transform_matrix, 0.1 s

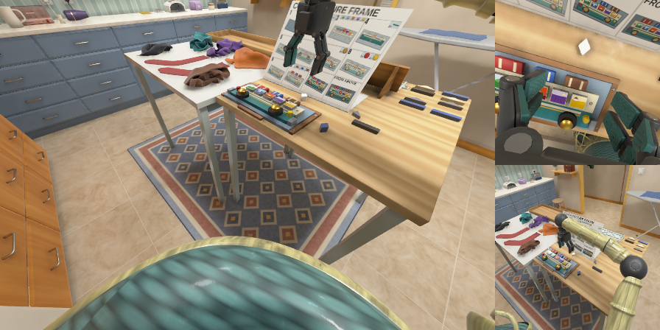R 718 92 956, 0 0 -100, -42 -91 0, 90. Base. Camera 110 30 1136, 62 25 -74, 38 -92 0
matrix: 0.906 -0.423 0.000 0.718 -0.423 -0.906 0.002 0.092 -0.001 -0.002 -1.000 0.956; gripper: 0.090
base: 0.000 0.000 0.000

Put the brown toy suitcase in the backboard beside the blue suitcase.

matrix: 0.907 -0.422 -0.001 0.717 -0.422 -0.907 0.002 0.092 -0.002 -0.001 -1.000 0.966
